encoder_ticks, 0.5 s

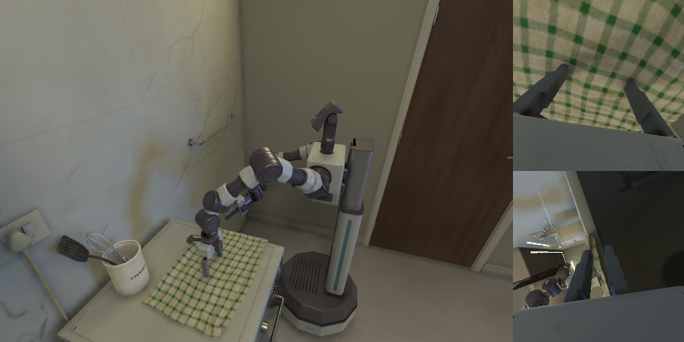R joints 71 4 -105 95 10 -32 -16, 513 283 855, 45 86 -24, -11 -21 -97, 22. L joints -32 138 -21 89 -26 39 -60, 416 584 877, 0 1 -100, 1 -100 -1, 100. Torso joints 601. Camera 15 1168 1683, 30 -83 -48, -94 -33 -1
2857,2093,856,3131,2166,1688,1869,22,1682,3614,1806,3066,1750,2490,1366,100,601

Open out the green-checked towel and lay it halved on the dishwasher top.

2857,2093,856,3131,2166,1688,1869,22,1677,3611,1808,3062,1749,2491,1371,100,601
